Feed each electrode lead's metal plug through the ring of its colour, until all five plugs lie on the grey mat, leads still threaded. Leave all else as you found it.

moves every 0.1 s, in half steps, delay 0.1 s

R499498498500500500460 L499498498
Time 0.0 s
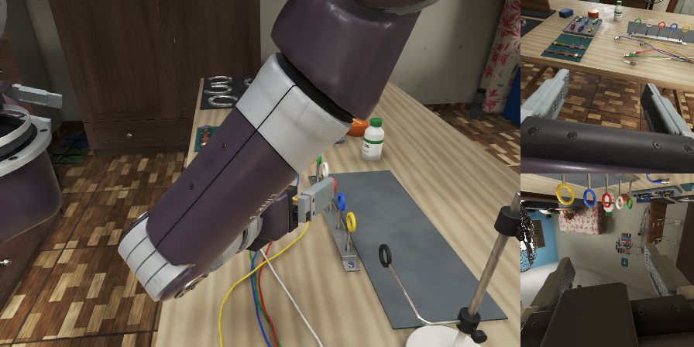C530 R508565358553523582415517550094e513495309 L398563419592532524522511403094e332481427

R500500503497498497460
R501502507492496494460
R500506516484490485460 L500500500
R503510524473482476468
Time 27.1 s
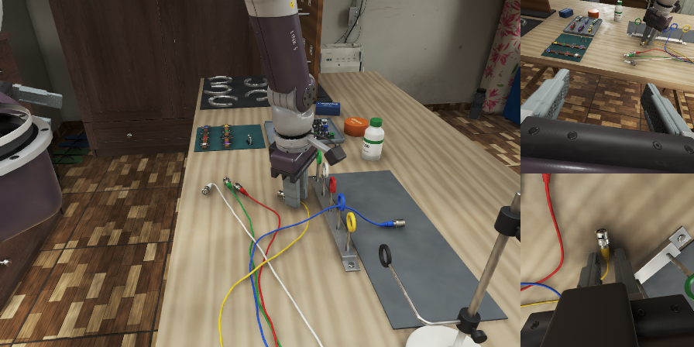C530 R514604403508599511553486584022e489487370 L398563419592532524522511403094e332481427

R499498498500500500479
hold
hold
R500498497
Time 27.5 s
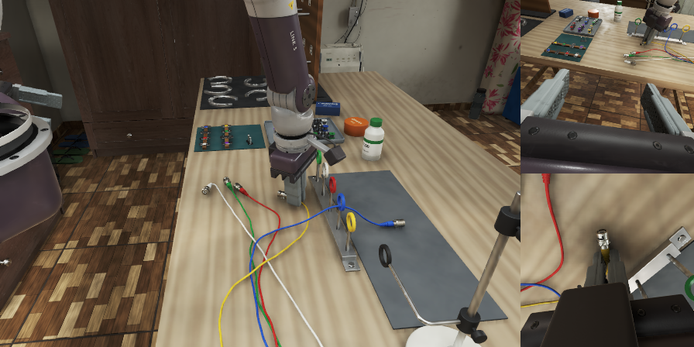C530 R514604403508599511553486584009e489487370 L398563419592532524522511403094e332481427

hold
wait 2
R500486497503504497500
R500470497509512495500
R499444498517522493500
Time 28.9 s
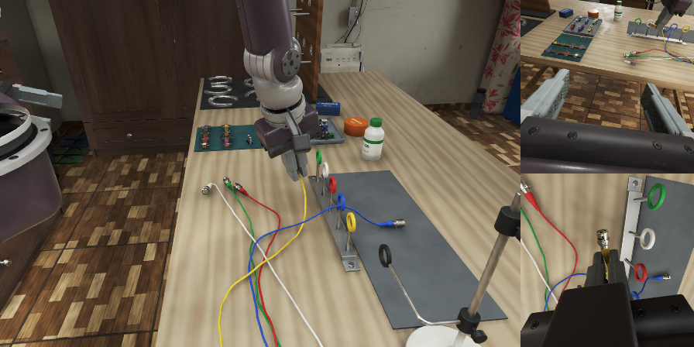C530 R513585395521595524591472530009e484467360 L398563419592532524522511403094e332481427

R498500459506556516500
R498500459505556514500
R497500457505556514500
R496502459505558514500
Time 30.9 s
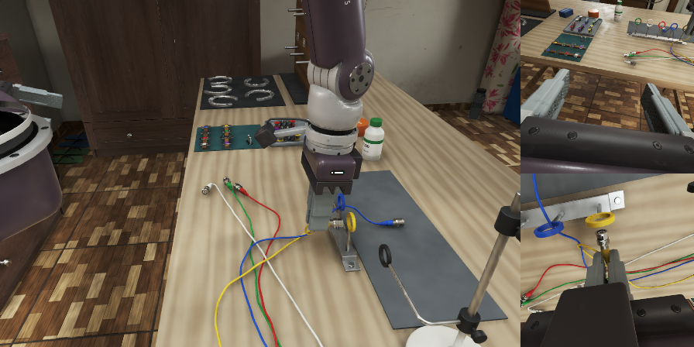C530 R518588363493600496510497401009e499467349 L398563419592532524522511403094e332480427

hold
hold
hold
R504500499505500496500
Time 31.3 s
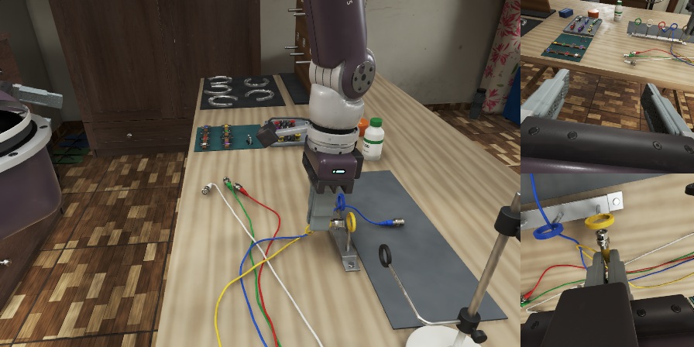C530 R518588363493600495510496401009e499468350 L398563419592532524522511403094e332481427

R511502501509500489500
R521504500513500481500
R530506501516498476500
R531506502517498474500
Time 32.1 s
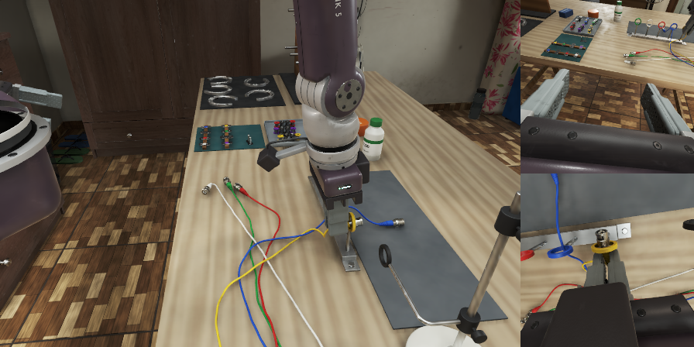C530 R526590364514599509512507401009e500468347 L398563419592532524522511403094e332481427

R499494496484502527500
R497494497486502523500
R497496497489500515500
R499498498494500508500
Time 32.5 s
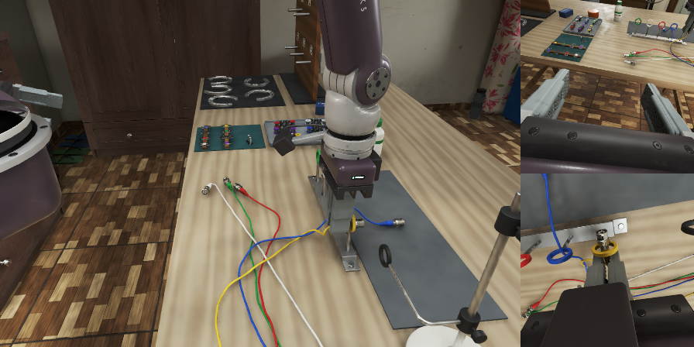C530 R526589364498600499511499401009e502470348 L398563419592532524522511403094e332481427

R499498498
hold
hold
R499498498502500499535
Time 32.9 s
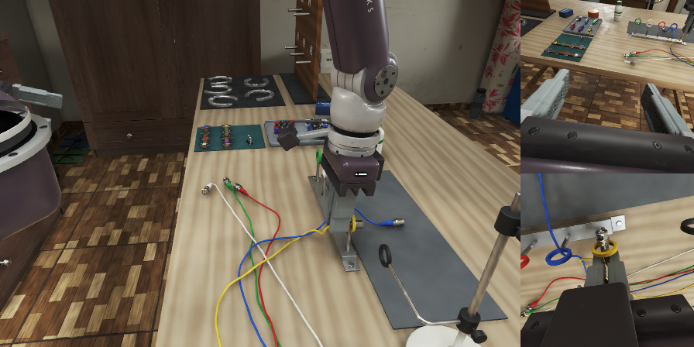C530 R526589364494600496511497401009e502471348 L398563419592532524522511403094e332481427

hold
hold
hold
hold
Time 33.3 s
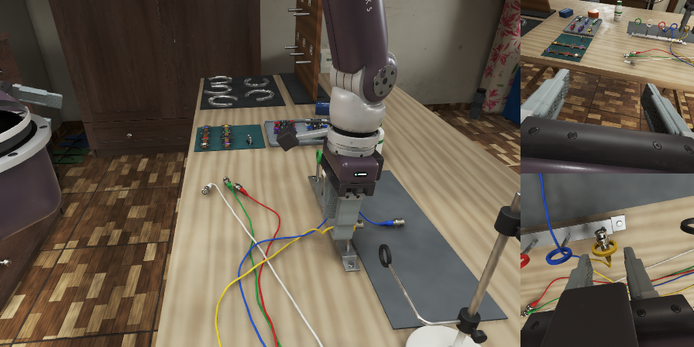C530 R525589364495600497511497401044e502470348 L398563419592532524522511403094e332481427

R506500500503500497500
R513500499508502491500
R526498499513502481500
R535498501517502471500
R540496503519502467500
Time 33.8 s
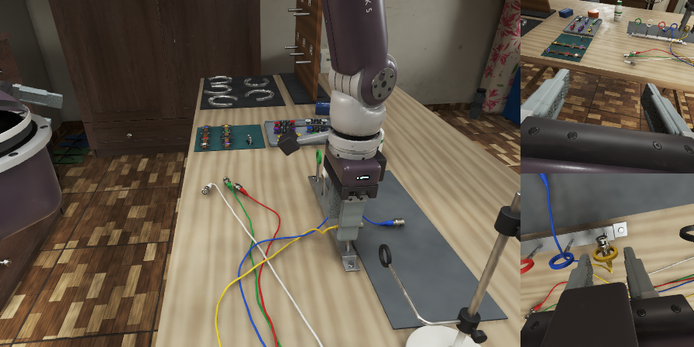C530 R528589364502600502510501400044e502470347 L398563419592532524522511403094e332481427

R538498501518504466500
R531498499513502473500
R520498501510502484500
R508498501505500493500
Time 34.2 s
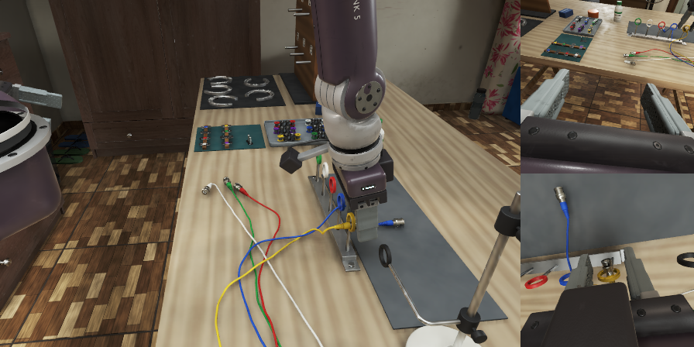C530 R536589364524596513509511401044e502469344 L398563419592532524522511403094e332481427

hold
R500498497
hold
R499498498500500500460
R499498498500500500460
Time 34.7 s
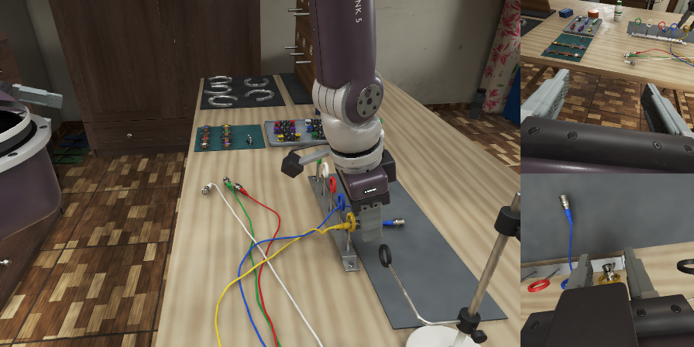C530 R537589365527595515510513401044e502469344 L398563419592532524522511403094e332481427

R499498498502500499467
hold
R499498498500500500500
hold
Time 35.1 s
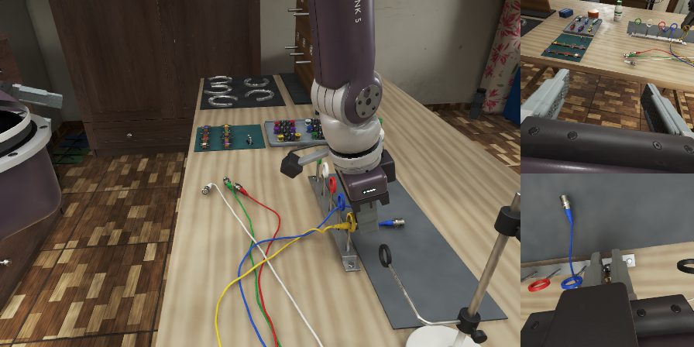C530 R537589365527595516510513401014e502469344 L398563419592532524522511403094e332481427

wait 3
R499500498
hold
hold
R511498501500502500500
R525496502
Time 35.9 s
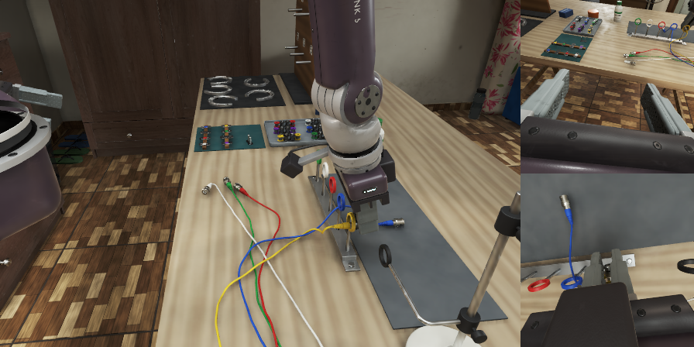C530 R537589365527595515510513401014e502469344 L398563419592532524522511403094e332481427

R548498503500504500500
R565502504500506500500
R573516508500504497500
R572532512502500496500
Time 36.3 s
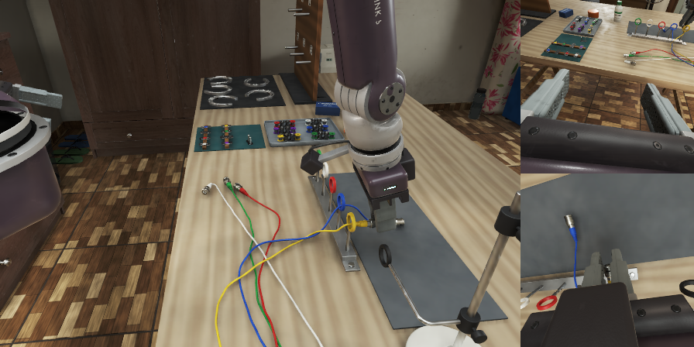C530 R546589366527595514507513401014e505472343 L398563419592532524522511403094e332481427

R564546513500496494500
R553550512502494493500
R536542508500496494500
R522526504
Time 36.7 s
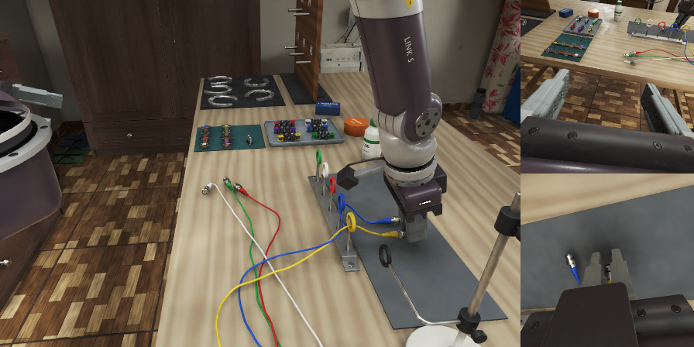C530 R560598369529595514509512401014e510486344 L398563419592532524522511403094e332481427

R508512501500500497500
hold
hold
hold
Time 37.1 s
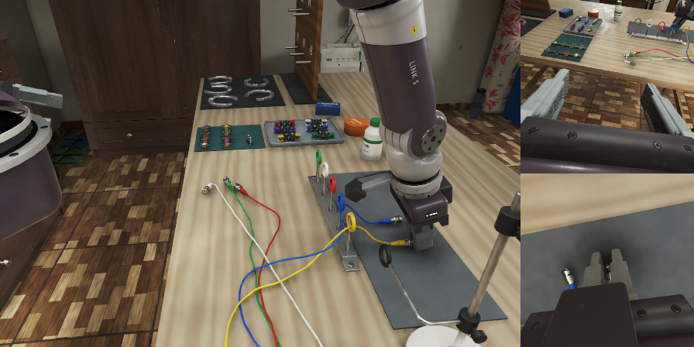C530 R563602370530594515509512401014e511491344 L398563419592532524522511403094e332481427

R499498498500500500510
R500498500500500500508
hold
R499498498
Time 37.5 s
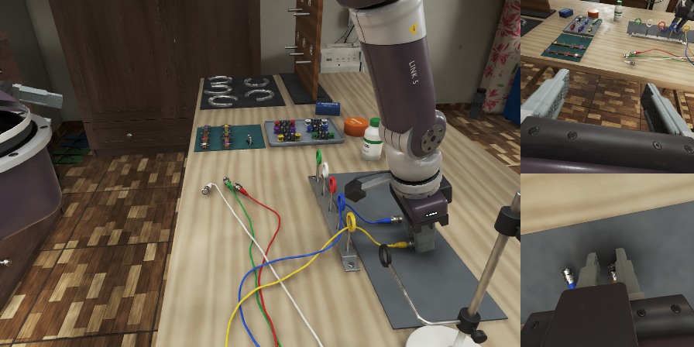C530 R563602370530594515509512401022e511491344 L398563419592532524522511403094e332481427

hold
hold
hold
hold
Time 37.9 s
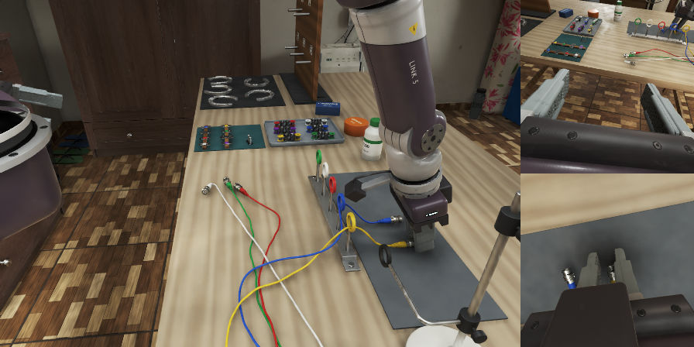C530 R563602370530594515509512401022e511491344 L398563419592532524522511403094e332481427

hold
hold
R497486500500496500500
R493470498499490498500
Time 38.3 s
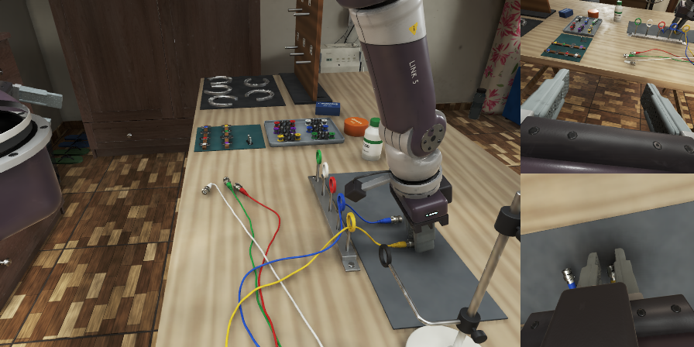C530 R563602370530594515509512401022e511491344 L398563419592532524522511403094e332481427

R487444498495480497500
R480422499490470495500
R466412506488458495500
R451416514485448495500
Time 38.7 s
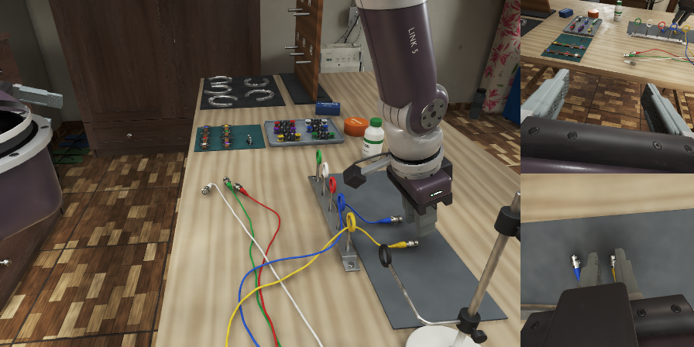C530 R561592370531594515523508403022e509480343 L398563419592532524522511403094e332481427

R435438525485444495500
R424464535486442493500
R415488543488440495500
R409506548488440495500
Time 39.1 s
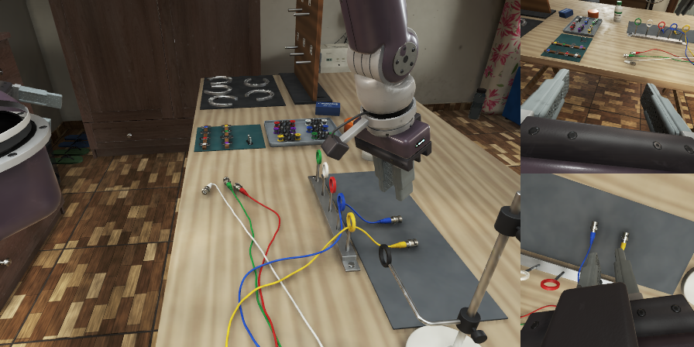C530 R548578375530594517558497419022e500466346 L398563419592532524522511403094e332481427

R409512551489440494500
R406514551489440494500
R404514552491440492500
R404516552491440492500
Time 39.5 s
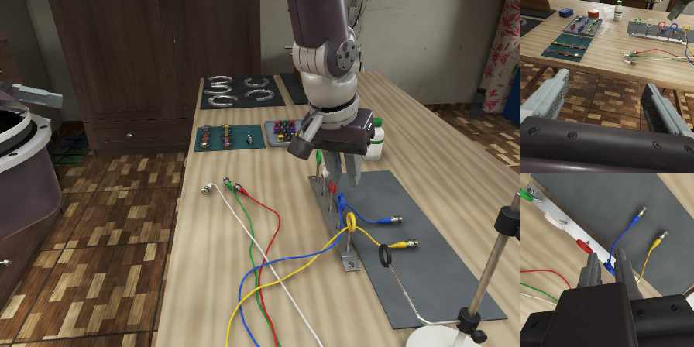C530 R530580384526594521587487452022e493463353 L398563419592532524522511403094e332481427

R406516551491440492500
R410514549492440494500
R412514548493440492500
R413516547493440492500
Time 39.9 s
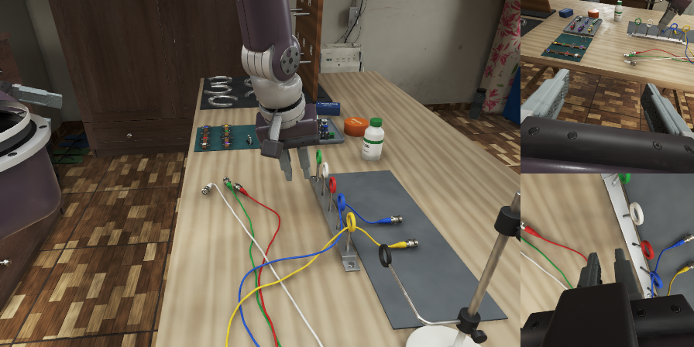C530 R511584395521594525598480494022e484465361 L398563419592532524522511403094e332481427

R418522543490440495500
R425528539485442498500
R443538532479450503500
R459544523476460505500
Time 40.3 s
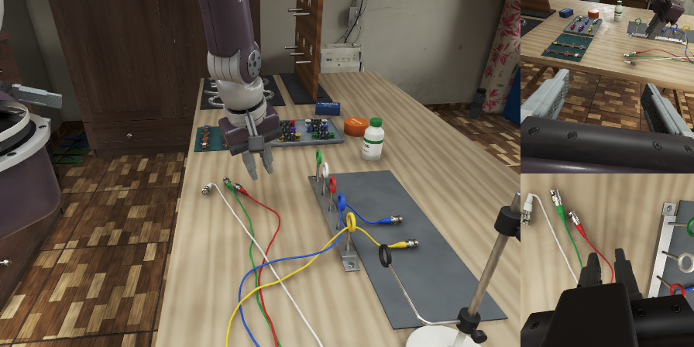C530 R494588404514596525590477537022e475468369 L398563419592532524522511403094e332481427

R475538511480472507500
R489526502485484508500
R497510500493494504500
hold
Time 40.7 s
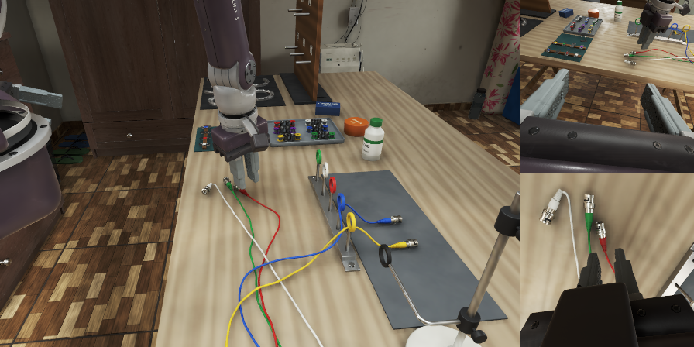C530 R489596408506599512581488558022e474476375 L398563419592532524522511403094e332481427

hold
hold
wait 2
R503500497
hold
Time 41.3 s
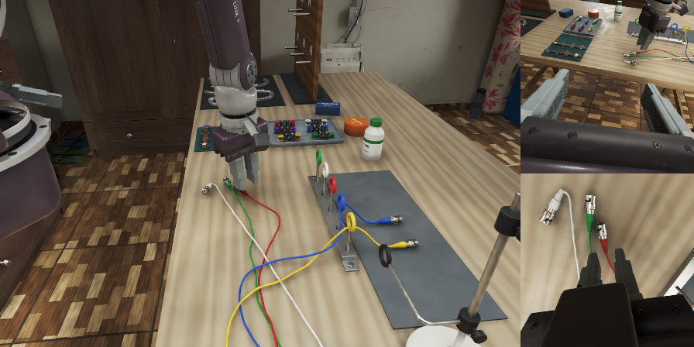C530 R489596408506599511580489559022e473476376 L398563419592532524522511403094e332481427

hold
hold
R500506497
R500514497
R499524498
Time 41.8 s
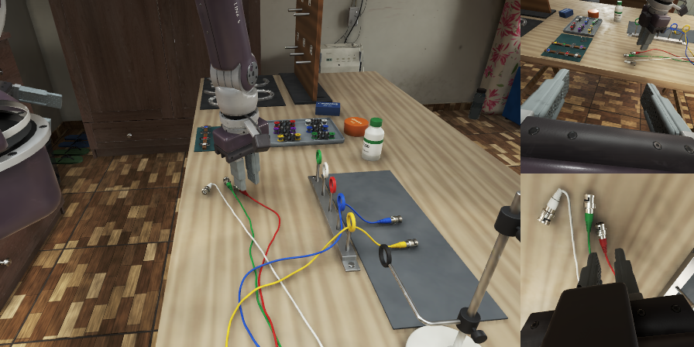C530 R489597408506599511580489559022e474477376 L398563419592532524522511403094e332481427

R499528498500498500500
R500524500
R500518497
R500510497
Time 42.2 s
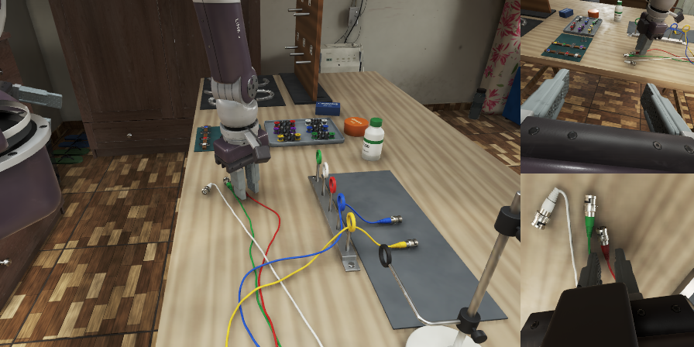C530 R489603408505599511580489559022e474482377 L398563419592532524522511403094e332481427

hold
R500502497
hold
R500502497500500500479
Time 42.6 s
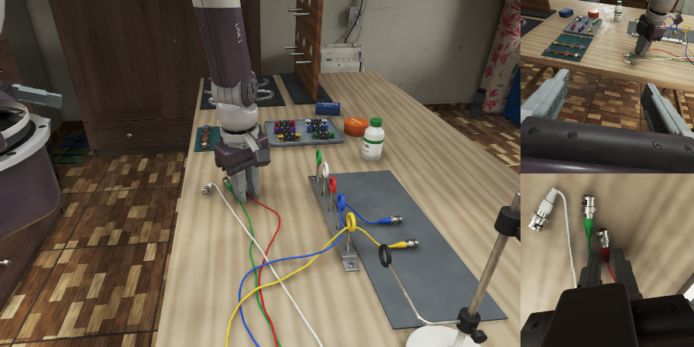C530 R489604408506599511580489559021e474483377 L398563419592532524522511403094e332481427

hold
hold
hold
hold
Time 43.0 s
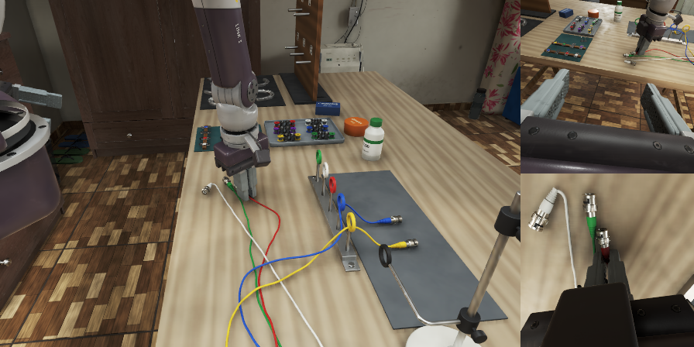C530 R489604408505599511580489559008e474483377 L398563419592532524522511403094e332481427

R500500497
hold
hold
hold
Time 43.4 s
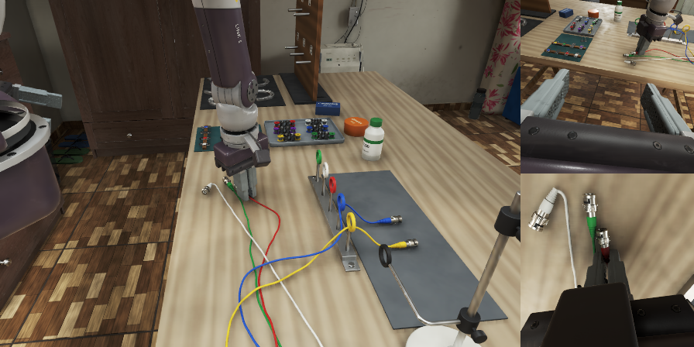C530 R489604408506599511580489559008e474483377 L398563419592532524522511403094e332481427

hold
hold
hold
hold
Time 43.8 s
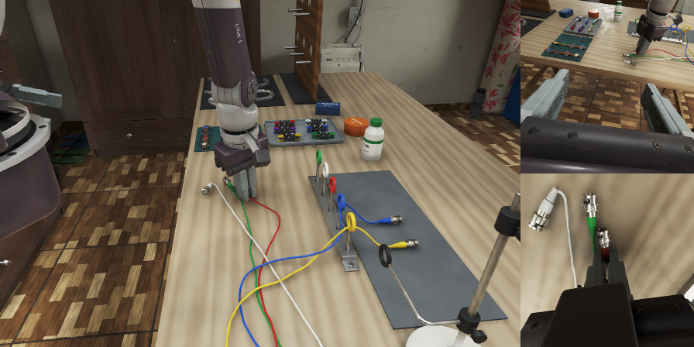C530 R489604408506599511580489559008e474483377 L398563419592532524522511403094e332481427

hold
hold
hold
hold
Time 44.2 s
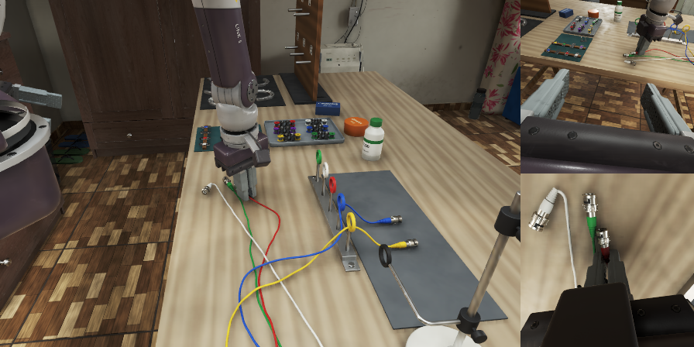C530 R489604408506599511580489559008e474483377 L398563419592532524522511403094e332481427

hold
hold
hold
hold
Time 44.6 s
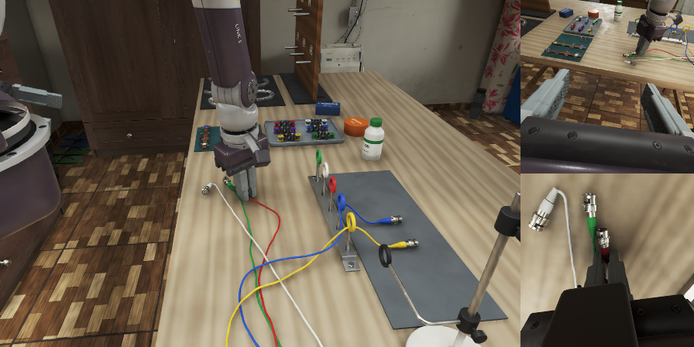C530 R489604408506599511580489559008e474483377 L398563419592532524522511403094e332481427

hold
R500490497504506499500
R500478497511512498500
R502458499520524496500
